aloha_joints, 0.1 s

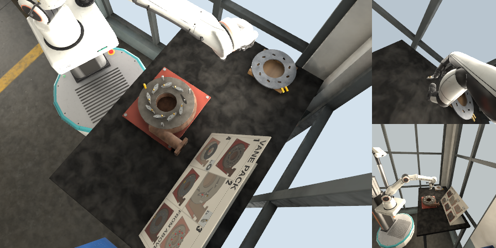R joints -34 45 62 17 86 -120, 539 509 58, -3 5 -100, -44 90 6, 10, tips 25 44 155, 25 89 156, 9 61 105, -14 57 94, -30 56 85. Torso joints 437. Base. Camera 940 62 881, -27 17 -95, 54 84 0
[-0.599, 0.779, 1.081, 0.303, 1.496, -2.091, 0.07, 0.025, 0.044, 0.155, 0.025, 0.089, 0.156, 0.009, 0.061, 0.105, -0.014, 0.057, 0.094, -0.030, 0.056, 0.085, 0.437, 0.000, 0.000, 0.000]

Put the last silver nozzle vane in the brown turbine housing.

[-0.639, 0.872, 0.970, 0.308, 1.505, -2.096, 0.07, 0.025, 0.044, 0.155, 0.025, 0.089, 0.156, 0.009, 0.062, 0.105, -0.014, 0.057, 0.094, -0.030, 0.056, 0.085, 0.437, 0.000, 0.000, 0.000]
